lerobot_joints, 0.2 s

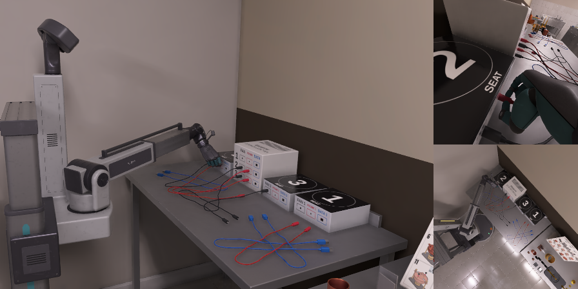R joints -33 95 255 -40 -94 126, 759 309 30, 40 7 -92, 5 -100 -6, 0, tips 15 37 104, 19 57 102, 7 32 70, -8 28 64, -17 31 57. Torso joints 452. Base. Camera -127 -1646 683, 40 89 -24, 92 -40 3
{"j1.pos": -33.4, "j2.pos": 94.8, "j3.pos": 255.4, "j4.pos": -40.0, "j5.pos": -94.2, "j6.pos": 125.7, "grip.pos": 0, "thumb_x.pos": 15.2, "thumb_y.pos": 36.9, "thumb_z.pos": 104.0, "index_x.pos": 19.3, "index_y.pos": 57.5, "index_z.pos": 102.2, "middle_x.pos": 6.8, "middle_y.pos": 32.4, "middle_z.pos": 69.9, "ring_x.pos": -8.2, "ring_y.pos": 28.4, "ring_z.pos": 64.3, "little_x.pos": -17.1, "little_y.pos": 31.2, "little_z.pos": 56.6, "t1.pos": 451.6, "forward.pos": 0.0, "left.pos": 0.0, "turn_left.pos": 0.0}

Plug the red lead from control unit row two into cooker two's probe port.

{"j1.pos": -33.3, "j2.pos": 94.8, "j3.pos": 258.1, "j4.pos": -39.9, "j5.pos": -94.1, "j6.pos": 125.4, "grip.pos": 0, "thumb_x.pos": 20.0, "thumb_y.pos": 56.6, "thumb_z.pos": 89.0, "index_x.pos": 23.6, "index_y.pos": 38.6, "index_z.pos": 88.5, "middle_x.pos": 6.8, "middle_y.pos": 32.1, "middle_z.pos": 70.2, "ring_x.pos": -8.7, "ring_y.pos": 28.5, "ring_z.pos": 62.7, "little_x.pos": -16.3, "little_y.pos": 31.2, "little_z.pos": 57.2, "t1.pos": 451.6, "forward.pos": 0.1, "left.pos": 0.0, "turn_left.pos": 0.0}
